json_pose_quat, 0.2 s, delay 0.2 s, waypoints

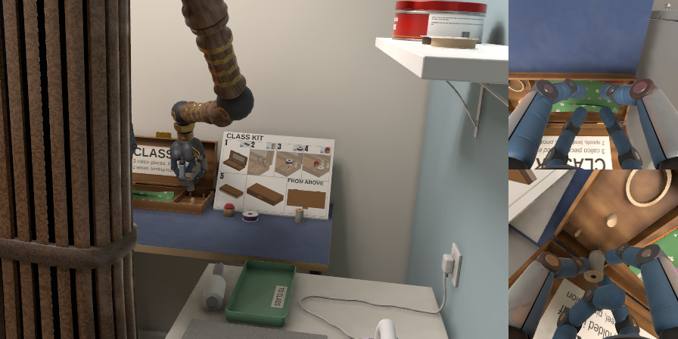R 756 -3 85, 31 1 -95, -2 100 0, 23, tips 0 -19 178, 37 0 178, -1 23 181, 26 0 113. L 547 192 179, 14 1 -99, -77 63 -10, 34, tips 0 27 179, 27 0 179, 0 -27 179, -27 0 179. Base. Camera -1178 -740 673, 94 24 -25, 26 -97 4
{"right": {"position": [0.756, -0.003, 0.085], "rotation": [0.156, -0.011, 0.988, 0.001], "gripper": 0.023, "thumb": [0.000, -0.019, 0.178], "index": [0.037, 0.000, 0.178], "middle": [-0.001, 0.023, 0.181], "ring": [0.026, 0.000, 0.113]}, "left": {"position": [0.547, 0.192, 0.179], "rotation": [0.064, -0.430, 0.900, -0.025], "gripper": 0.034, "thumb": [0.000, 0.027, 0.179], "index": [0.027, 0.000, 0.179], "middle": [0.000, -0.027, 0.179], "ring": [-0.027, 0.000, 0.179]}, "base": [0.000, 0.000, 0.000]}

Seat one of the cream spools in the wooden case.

{"right": {"position": [0.756, -0.006, 0.073], "rotation": [0.149, 0.000, 0.988, 0.044], "gripper": 0.009, "thumb": [0.000, -0.011, 0.174], "middle": [0.000, 0.010, 0.174]}, "left": {"position": [0.547, 0.191, 0.179], "rotation": [0.065, -0.426, 0.902, -0.023], "ring": [-0.028, 0.000, 0.179]}, "base": [0.001, 0.000, 0.000]}
